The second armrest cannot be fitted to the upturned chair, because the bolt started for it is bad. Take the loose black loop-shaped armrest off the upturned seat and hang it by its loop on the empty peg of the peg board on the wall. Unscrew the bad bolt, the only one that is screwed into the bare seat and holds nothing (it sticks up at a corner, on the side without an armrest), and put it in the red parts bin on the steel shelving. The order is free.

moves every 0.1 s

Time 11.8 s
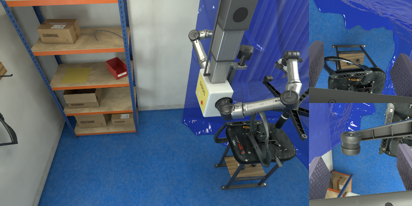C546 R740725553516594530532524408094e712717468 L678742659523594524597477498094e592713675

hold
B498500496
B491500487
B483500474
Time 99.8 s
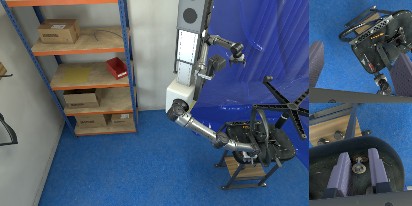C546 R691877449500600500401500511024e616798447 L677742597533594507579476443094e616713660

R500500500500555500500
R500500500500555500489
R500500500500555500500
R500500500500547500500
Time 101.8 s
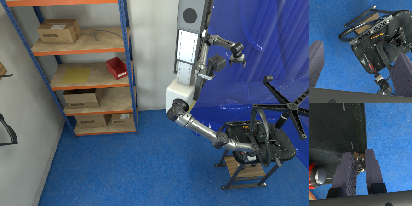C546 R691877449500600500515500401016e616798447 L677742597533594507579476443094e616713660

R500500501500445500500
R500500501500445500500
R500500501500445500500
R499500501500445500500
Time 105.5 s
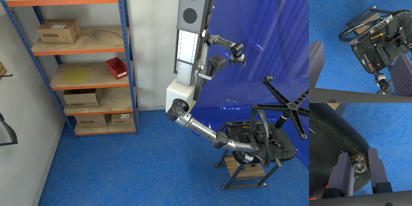C546 R691877449500600500441500419024e616798447 L677742597533594507579476443094e616713660

R500501500500555500500
R500500501500554500500
R500500501500555500500
R500500500500555500500
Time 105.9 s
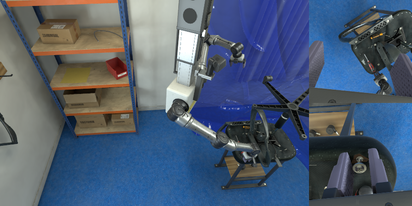C546 R691877449500600500401500490024e616798447 L677742597533594507579476443094e616713660

R500500500500555500500e501497500
R500500500500555500500
R500499500500555500489
R499500500500555500500
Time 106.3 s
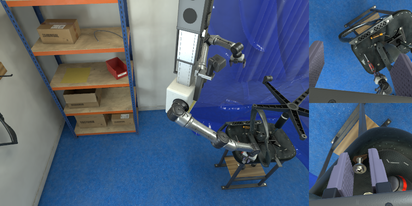C546 R691877449500600500419500558024e616798447 L677742597533594507579476443094e616713660

R499500499500547500500
R500500500500508500500
R500500501501467500500
R500500501500448500500
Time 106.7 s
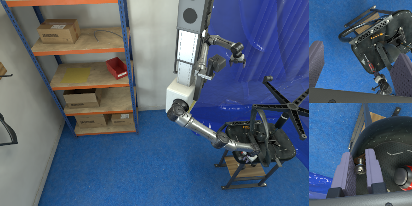C546 R691877449500600500436500577017e616798446 L677742597533594507579476443094e616713660

R500500501500445500495
R499500502500444500500
R499500502500445500500
R499500501500445501500
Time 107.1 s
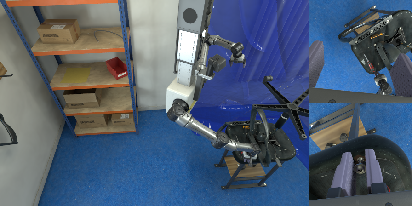C546 R691877449500600500400500505017e616798446 L677741597533594507579476443094e616713660

R499500501500445501500
R499500500500445500500
R499500499500445500507
R499500499500445500506
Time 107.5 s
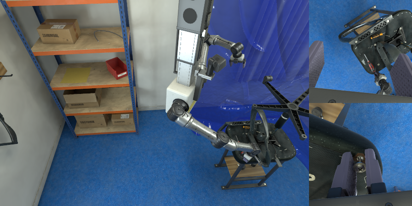C546 R691877449500600500422500437016e616797447 L677742597533594507579476443094e615713660

R499500499500445500500
R500500499500445500500
R500500500500445500500
R500500500500445500500
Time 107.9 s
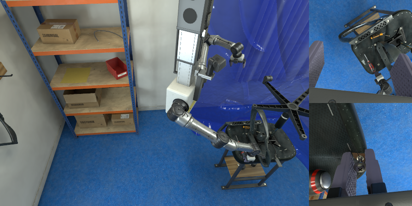C546 R691877449500600500494500400016e616797447 L677742597533594507579476443094e616713660

R500500500500445500500
R500500501500445500500
R500500501501445500500
R500500501501445500500
